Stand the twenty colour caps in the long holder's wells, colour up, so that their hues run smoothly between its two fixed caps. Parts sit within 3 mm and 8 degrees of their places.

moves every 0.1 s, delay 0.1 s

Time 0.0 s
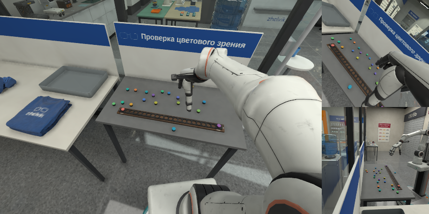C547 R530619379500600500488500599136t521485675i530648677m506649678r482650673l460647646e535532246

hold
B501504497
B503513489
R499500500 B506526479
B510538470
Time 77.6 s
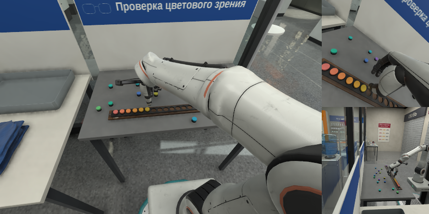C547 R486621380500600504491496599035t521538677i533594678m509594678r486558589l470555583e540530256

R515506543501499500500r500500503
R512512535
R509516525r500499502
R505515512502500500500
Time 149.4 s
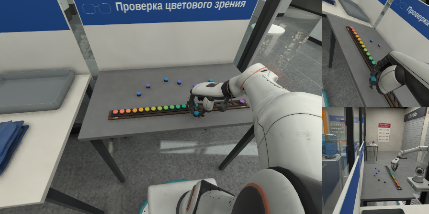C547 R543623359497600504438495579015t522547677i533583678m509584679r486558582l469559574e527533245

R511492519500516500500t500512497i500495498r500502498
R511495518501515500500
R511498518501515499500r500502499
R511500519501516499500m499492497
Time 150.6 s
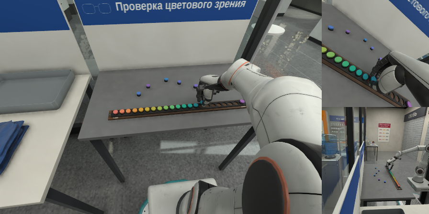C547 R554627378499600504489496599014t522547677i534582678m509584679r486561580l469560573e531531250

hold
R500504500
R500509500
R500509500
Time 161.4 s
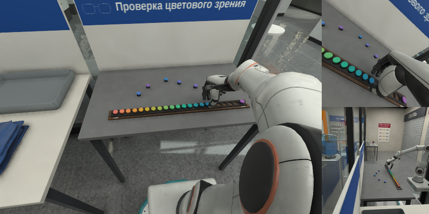C547 R562626380500600505493495600034t521538677i533593678m509594678r486558587l469557578e532531254

R471484531r500500503
R467492536500499500500r500500503
R465497538r500500503l501500501
R465499538r500500503
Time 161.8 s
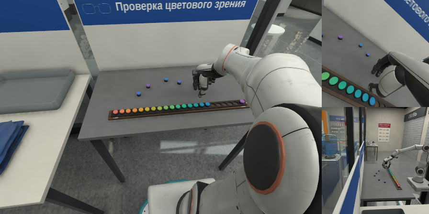C547 R549620393500600504491496600034t521539677i533594678m509594678r486557591l470556584e535530259

R466500537
R464500538
R465500538501499500500
R466499537
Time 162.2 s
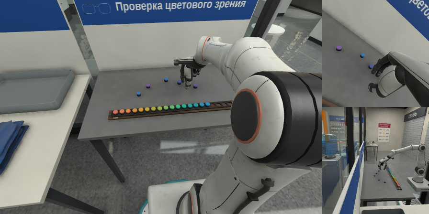C547 R533620410500600503491497600034t521539677i533594678m509594678r486557593l470555584e537531274

R465499537502499501500
R465500537
R466503536
R468507534
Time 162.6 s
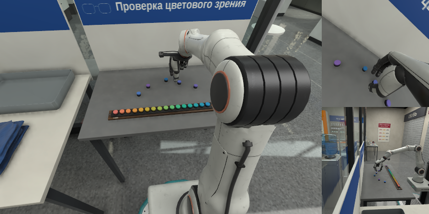C547 R518620426500600503490497599034t521539677i533594678m509594678r486557593l470555584e535534289

R475513527502499501500
R484516518
R492515508
R498511502
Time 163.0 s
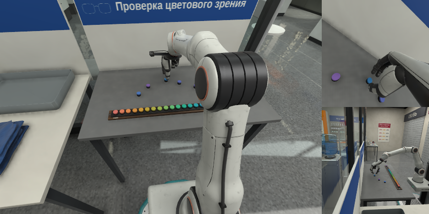C547 R508626437500600504489496599034t521539677i533594678m509594678r486557593l470555584e531539301

R502506499501499500500
hold
R501500499
hold
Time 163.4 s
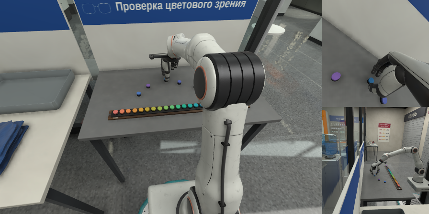C547 R508629437500600504488496599034t521539677i533594678m509594678r486557593l470555584e531540303

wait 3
R501499499
hold
hold
R501505499t500505500i500496500m500494500
R501512499
R500511499t500505500i500496500m500494500
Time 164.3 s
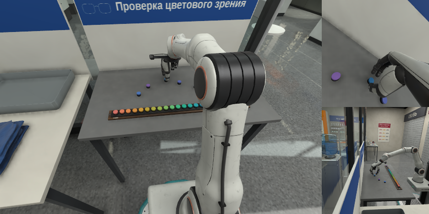C547 R509630437500600505488495599032t521540677i533593678m509593678r486557593l470555584e531540303

R500506499t500505500i500496500m500494500
Rt500504500i500496500m500494500
Rt500504500i500496500m500494500
Rt499500500i500496500m500499499
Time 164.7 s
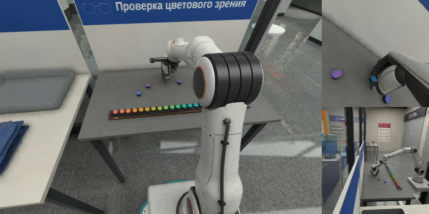C547 R508633437500600504488496599019t522546677i534587678m509585679r486557593l470555584e531540303

Ri500496500
Rt500502499i500501500m500498499
Rt501507498i500500499m500496499r500500499
Rt501510498i499498499m500494499r500500496l500500497
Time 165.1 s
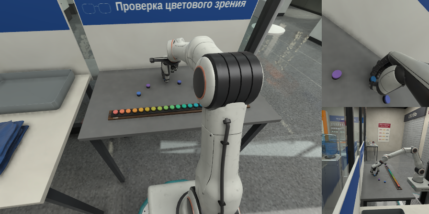C547 R508633437500600504488496599018t521545677i534584678m509584678r486557593l470555584e531540303

Rl501500496
Rm500495498r500500496
Rr500500496l501501496
R501498499i500496499r500500496
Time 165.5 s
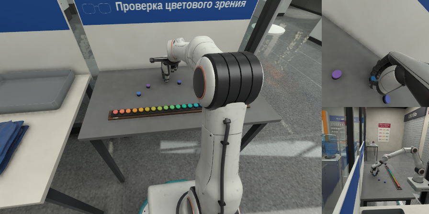C547 R508633437500600504488496599016t522547677i533585678m509583679r486557589l470556581e531540303

R501491499r500501496l500501497
R502482497r500501496l500501497
R512474488t500509498r499501496l500501497
R524472478t500509497m500495498r499501496l500501497
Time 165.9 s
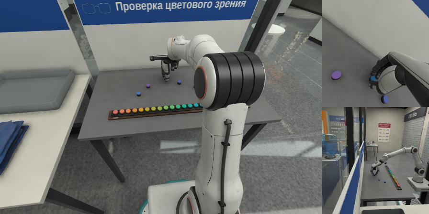C547 R509629436500600505488495599015t522547677i534585678m509583678r486558584l470557576e531539302

R533477469t500510497l500501497
R537487464t500511497i499496499m500494498r500502498l500501498
R540494462l500501499
R540498462m499494497r500502499
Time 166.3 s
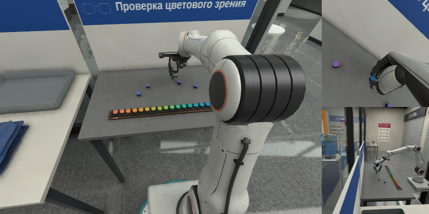C547 R522620425500600506488494599015t522548677i534585678m509583679r486559580l469559573e535534288

R540500461
R541500461
R541500461
R541500461
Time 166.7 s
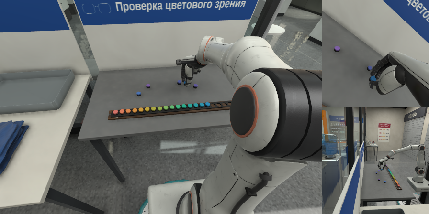C547 R539620409500600506488494599015t522548677i534585678m509583678r486560580l469559572e537531274

R540500461
R540501462
R540502462
R537504465498500500500
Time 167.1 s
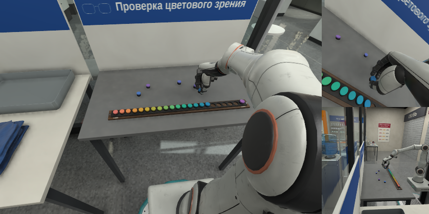C547 R556620393500600506488494599015t522548677i534585678m509583678r486561580l469559572e535530262

R531509470
R523514478
R513515488
R504513496
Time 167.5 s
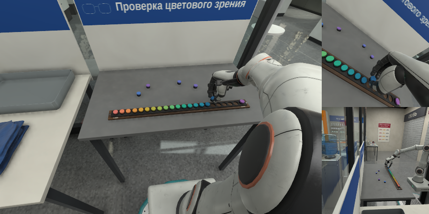C547 R570623380499600506488494599015t522548677i534585678m509583678r486561580l469559572e533530257

R500508499
hold
hold
hold
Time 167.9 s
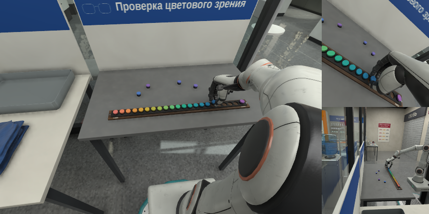C547 R570627379499600504488496599015t522548677i534585678m509583678r486561580l469559572e533530258

R500503499
R500507499
R500509500
R501506500
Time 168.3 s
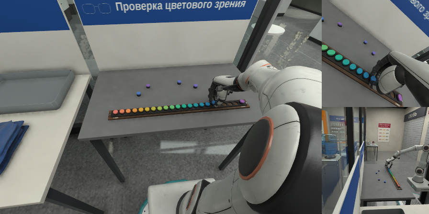C547 R571629379500600504488496599015t522548677i534585678m509583678r486561580l469559572e534530259

hold
R500500499
hold
hold
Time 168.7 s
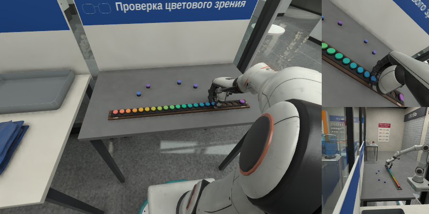C547 R571630379500600504488496599015t522548677i534585678m509583678r486561580l469559572e534530259

hold
hold
R500500500
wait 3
R499500500500501500500t500505499i499497499m500497499
Rt500501500i500499500m500499500
R500499500500501500500t500499500i500501500m500501500
R500499500500501500500t500499500i500502500m500502500
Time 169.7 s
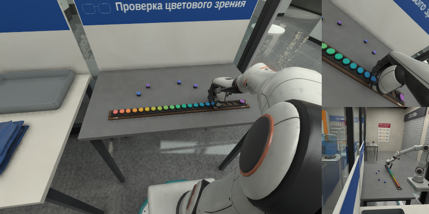C547 R570631379500600504489496599016t522547677i533585678m509583678r486561580l469559572e534530259

R500500500500502500500t500498500i500503500m500503500
Rt500498500i500503500m500503500
R500500499500501500500t500493500i500508500m500509500r500500504l501498503
R500498499500501500500i500506500r500498505l501496505
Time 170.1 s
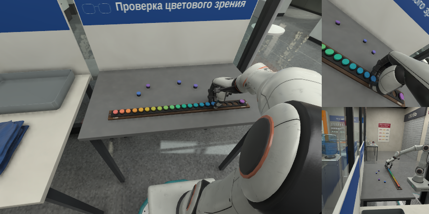C547 R570631379500600504491496600021t522545677i534588678m509586678r486561580l469559572e534530259

R500491500r500496506l500499506
R497483501r500498508l500499504
R484478503
R468478507r500500506l501500502
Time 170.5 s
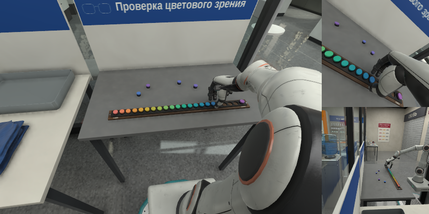C547 R570627379500600504492496600034t522539677i534594678m509594679r486557587l469557579e533530257

R457484510l501500502
R451492511500499500500l501500502
R449497511l500500502
R448499512r500500501l500500503
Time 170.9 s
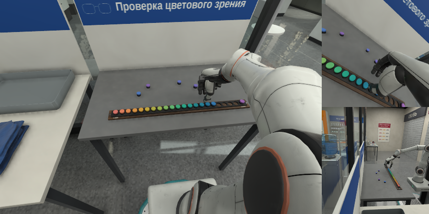C547 R553620383500600504492496600034t522538677i534594678m509594679r486557593l470556581e533531252

R449500511501499501500
R449500511
R448500512l501499501
R449500512
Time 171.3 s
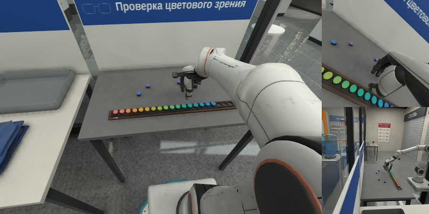C547 R530620388501600504491496600034t522538677i534594678m509594679r486557594l469556584e536531253

R448500512
R449499511501499501500
R449500511
R448500511500499501500
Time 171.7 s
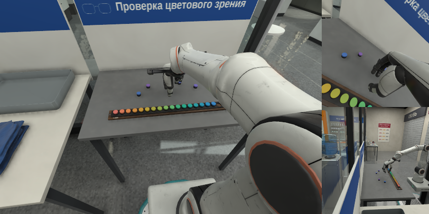C547 R508620393501600504491496599034t522538677i534594678m509594679r486557594l470555585e537530260

R449500511
R450500511
R452503511
R454506511501499501500
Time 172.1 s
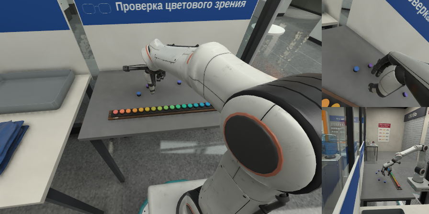C547 R485620398501600504490496599034t522538677i534594678m509594679r486557594l470555585e533531271

R463512508
R474516505
R488515502
R498511501
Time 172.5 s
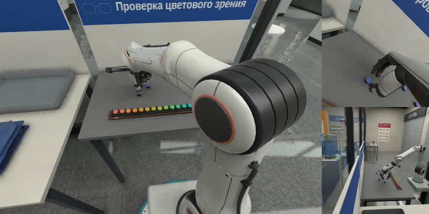C547 R469625402501600504489496599034t522538677i534594678m509594679r486557594l470555585e526533281

R502506499500499501500
hold
hold
hold
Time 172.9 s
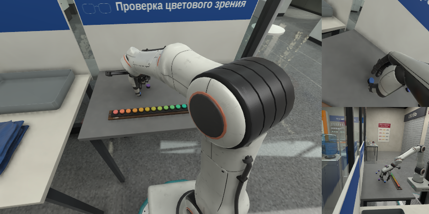C547 R467629402500600504489496599034t522538677i534594678m509594679r486557594l470555585e525533282

hold
hold
R502499500
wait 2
R501499499
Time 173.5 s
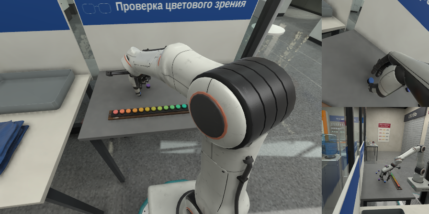C547 R468629402500600504489496599034t522538677i534594678m509594679r486557594l470555585e525533282

hold
R501503499t500507500i500494500m500494500
R501509499
R501512499t500507499i500494499m500494499
R501508499t500506499i500494499m500494499
R501502500t500505500i500495500m500494500
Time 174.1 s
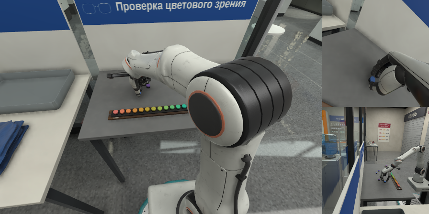C547 R468632402500600504489496599022t522545677i534588678m509588678r486557594l470555585e525533283

Rt499500500i500500501
Rt500501499i499501500m500500499
R501500499t500506498i499499499m500499498r500501497l500501498
Rt501508498i499497499r500500496l501500496
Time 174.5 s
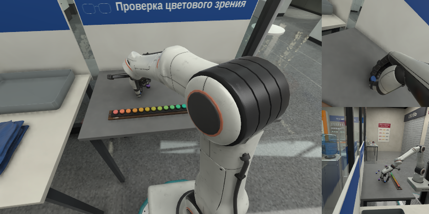C547 R468633402500600504489496599018t521546677i534586678m509584678r486557594l470555585e525533283

Rt500505498i500498499r500500496l501500496
Rt500505498i500497499m500497499r500500496l501501496
Rt500505499r499500496l501501496
Rr499500496
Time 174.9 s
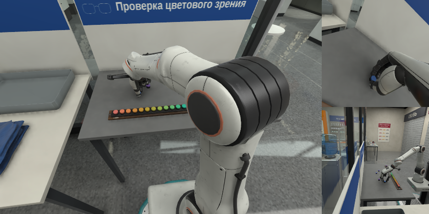C547 R468633402500600504489496599016t522548676i534586678m509585678r486557589l470556580e525533283

Rr500501496l500501497
Rt501506498r500501496l500501497
R501494499
R501485499i499497499m500497499r499501497l500501497
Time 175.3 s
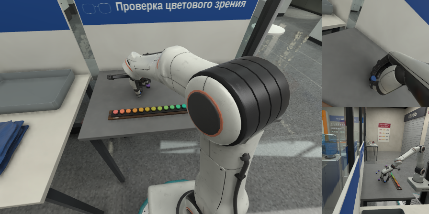C547 R468633402500600504489496599016t522548676i534586678m509585677r486558584l470557576e525533283

R510476498
R526472494t500507499m500496499r500502498l500501498
R542476491i500496499r500502498l500501499
R551483489t500508498
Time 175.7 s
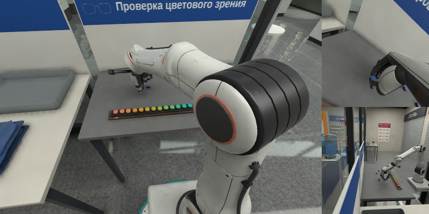C547 R473625401500600504489496599016t522548676i533586678m509585678r486559581l469559573e528532278

R554492488500500500500t500509497m500496498r499502499
R555497488i499496499
R557499488
R555500488
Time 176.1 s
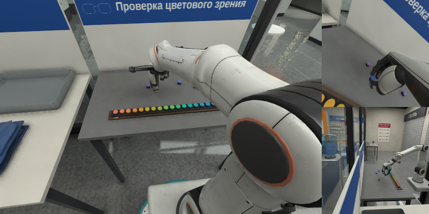C547 R496620397499600505488495599015t522549676i534586678m509585678r485561580l469559572e535530266

R556500488
R555499488
R556499488
R554500488
